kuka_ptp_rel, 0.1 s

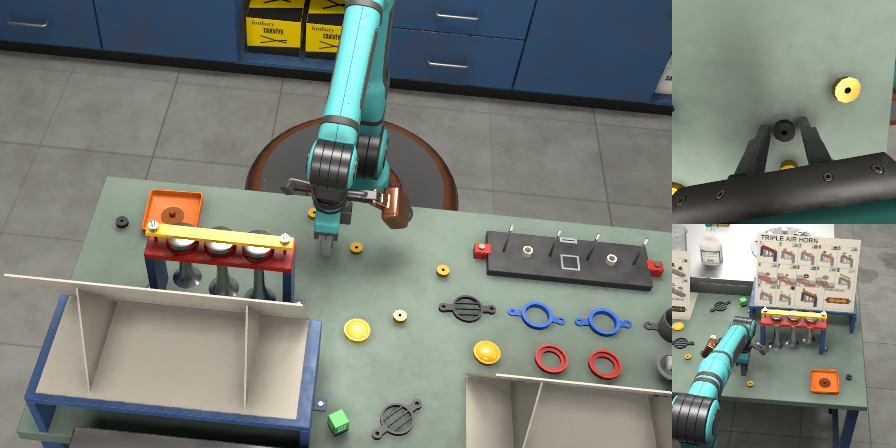R joints 11 -9 123 0 67 -95, 523 -89 14, 0 0 -100, -100 9 0, 38. Camera 1609 -147 1374, -64 4 -77, 0 100 5

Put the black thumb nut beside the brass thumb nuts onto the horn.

PTP_REL {A1 -0.03, A2 -0.19, A3 0.19, A4 0.11, A5 -0.41, A6 -0.01}
GRIP(13.8)
